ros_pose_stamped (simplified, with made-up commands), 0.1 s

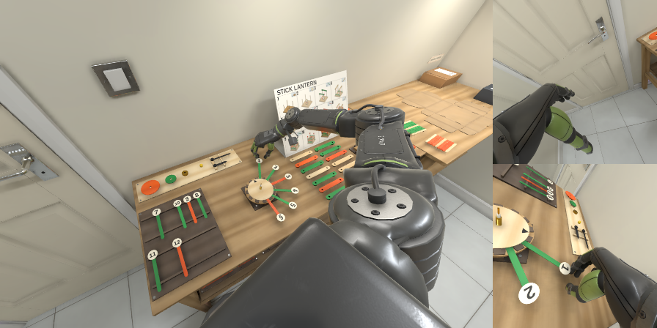R 466 -479 27, 4 4 -100, 67 74 6, 18, tips 15 30 124, 24 63 125, 7 63 125, -10 41 66, -22 39 60. L 324 492 344, 0 0 -100, -100 0 0, 96, tips 15 12 123, 21 -106 124, 4 -106 125, -13 -107 122, -28 -104 102. Base. Head -41 48. Camera 81 -53 607, 50 -44 -74, -66 -75 0
right_pose: {position: {x: 0.4662, y: -0.4788, z: 0.0272}, orientation: {x: 0.361, y: 0.932, z: 0.026, w: 0.013}}
right_gripper: {position: 0.0180}
right_thumb: {thumb_x: 0.0152, thumb_y: 0.0302, thumb_z: 0.1242}
right_index: {index_x: 0.0236, index_y: 0.0630, index_z: 0.1254}
right_middle: {middle_x: 0.0067, middle_y: 0.0634, middle_z: 0.1255}
right_ring: {ring_x: -0.0099, ring_y: 0.0406, ring_z: 0.0656}
right_little: {little_x: -0.0217, little_y: 0.0393, little_z: 0.0599}
left_pose: {position: {x: 0.3244, y: 0.4920, z: 0.3445}, orientation: {x: 0.707, y: -0.707, z: 0.000, w: 0.001}}
left_gripper: {position: 0.0960}
left_thumb: {thumb_x: 0.0150, thumb_y: 0.0120, thumb_z: 0.1231}
left_index: {index_x: 0.0211, index_y: -0.1056, index_z: 0.1242}
left_middle: {middle_x: 0.0040, middle_y: -0.1062, middle_z: 0.1253}
left_ring: {ring_x: -0.0126, ring_y: -0.1069, ring_z: 0.1215}
left_little: {little_x: -0.0282, little_y: -0.1044, little_z: 0.1022}
base: {forward: 0.0000, left: 0.0000, turn_left: 0.000}
head: {pan: -0.717, tilt: 0.837}

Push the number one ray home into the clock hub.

right_pose: {position: {x: 0.4624, y: -0.4801, z: 0.0264}, orientation: {x: 0.361, y: 0.932, z: 0.026, w: 0.012}}
right_gripper: {position: 0.0182}
right_thumb: {thumb_x: 0.0146, thumb_y: 0.0307, thumb_z: 0.1246}
right_index: {index_x: 0.0243, index_y: 0.0628, index_z: 0.1255}
right_middle: {middle_x: 0.0067, middle_y: 0.0636, middle_z: 0.1256}
right_little: {little_x: -0.0215, little_y: 0.0393, little_z: 0.0600}
left_pose: {position: {x: 0.3245, y: 0.4924, z: 0.3443}, orientation: {x: 0.707, y: -0.707, z: 0.000, w: 0.002}}
base: {forward: -0.0001, left: 0.0000, turn_left: 0.000}
